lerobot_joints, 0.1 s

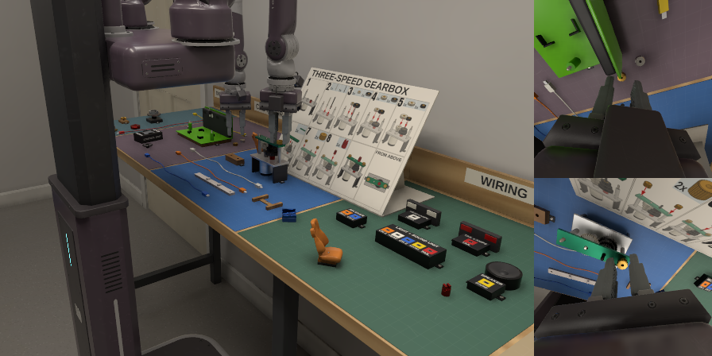R joints -19 28 53 100 89 0 77, 313 -100 118, -1 0 -100, 56 -83 0, 23. L joints 7 48 46 82 -2 3 55, 388 230 49, 1 0 -100, 87 -50 1, 29. Torso joints 907. Base. Camera -404 -1040 464, 55 76 -36, 81 -58 1
{"right_j1.pos": -19.5, "right_j2.pos": 27.5, "right_j3.pos": 53.2, "right_j4.pos": 99.8, "right_j5.pos": 88.6, "right_j6.pos": -0.1, "right_j7.pos": 76.8, "right_grip.pos": 24, "left_j1.pos": 7.1, "left_j2.pos": 48.1, "left_j3.pos": 46.0, "left_j4.pos": 82.2, "left_j5.pos": -2.4, "left_j6.pos": 3.2, "left_j7.pos": 55.3, "left_grip.pos": 31, "t1.pos": 907.3, "forward.pos": 0.0, "left.pos": 0.0, "turn_left.pos": 0.0}

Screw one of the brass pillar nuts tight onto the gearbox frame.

{"right_j1.pos": -19.5, "right_j2.pos": 27.7, "right_j3.pos": 53.0, "right_j4.pos": 99.8, "right_j5.pos": 87.0, "right_j6.pos": -0.1, "right_j7.pos": 75.3, "right_grip.pos": 31, "left_j1.pos": 7.1, "left_j2.pos": 48.0, "left_j3.pos": 46.0, "left_j4.pos": 82.3, "left_j5.pos": -2.4, "left_j6.pos": 3.1, "left_j7.pos": 55.3, "left_grip.pos": 31, "t1.pos": 907.2, "forward.pos": 0.1, "left.pos": -0.1, "turn_left.pos": 0.0}
